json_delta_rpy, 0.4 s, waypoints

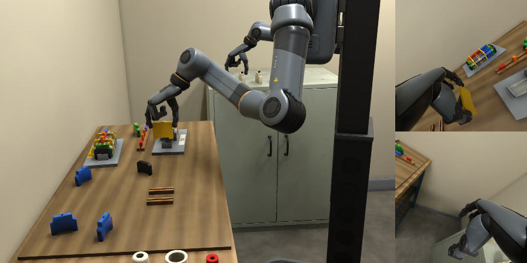R 418 -481 172, 0 -1 -100, 100 0 0, 47, tips 16 3 123, 27 89 125, 6 44 75, -13 40 67. L 453 263 148, 0 1 -100, -89 -46 -1, 38, tips 16 -10 124, 27 -85 125, 6 -45 64, -13 -42 57. Base. Camera -106 1371 546, 35 -88 -33, -93 -35 -5

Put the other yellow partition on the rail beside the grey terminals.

{"right": {"position": {"x": 0.0, "y": 0.0, "z": -0.2}, "thumb": {"thumb_x": -0.1, "thumb_y": 0.3, "thumb_z": 0.0}, "index": {"index_x": 0.1, "index_y": -0.2, "index_z": 0.0}, "middle": {"middle_x": 0.0, "middle_y": 0.0, "middle_z": 0.1}, "ring": {"ring_x": -0.2, "ring_y": 0.0, "ring_z": 0.1}}, "left": {"position": {"x": 59.3, "y": -154.8, "z": -14.5}, "rotation": {"roll": -0.7, "pitch": 0.2, "yaw": -1.3}, "grip": 0.24, "thumb": {"thumb_x": 1.6, "thumb_y": -13.2, "thumb_z": -1.0}, "index": {"index_x": -1.0, "index_y": 12.8, "index_z": -1.0}, "middle": {"middle_x": 0.0, "middle_y": -0.1, "middle_z": 0.0}, "ring": {"ring_x": 0.2, "ring_y": 0.4, "ring_z": 0.2}}}
